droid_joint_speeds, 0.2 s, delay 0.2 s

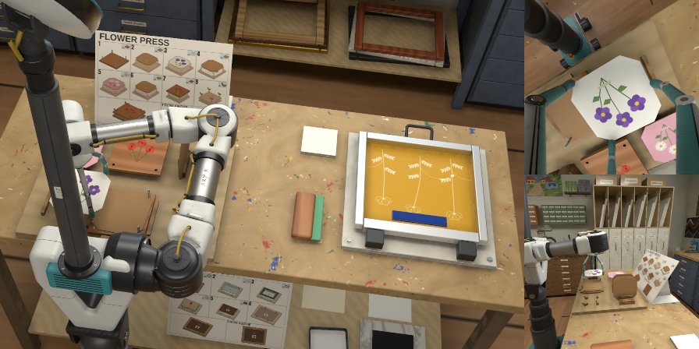R joints 101 8 -87 120 98 -90 81, 387 142 99, 0 0 -100, 86 51 0, 160, tips 0 -85 200, 76 44 200, -74 43 200. Torso joints 307. Base. Camera -742 -410 1695, 62 3 -78, 12 -99 6

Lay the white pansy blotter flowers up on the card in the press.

[-0.02, 0.43, 0.02, 0.26, 0.01, -0.03, -0.17, 0.17, 0.000, 0.000, 0.000, 0.000, 0.000, 0.000, 0.000, 0.000, 0.000, 0.000, 0.000, 0.000, 0.00]
